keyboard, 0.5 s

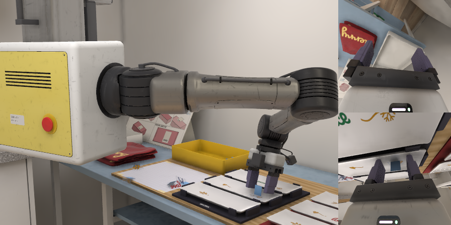R 259 428 1191, -23 95 -20, 64 0 -77, 54. L -444 239 1647, 0 100 0, -85 0 53, 94. Base. Camera 475, 0 17 99, 100 1 0

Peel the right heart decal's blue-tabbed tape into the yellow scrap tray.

R> a1 r22 w3 k3 e18 l5 x39
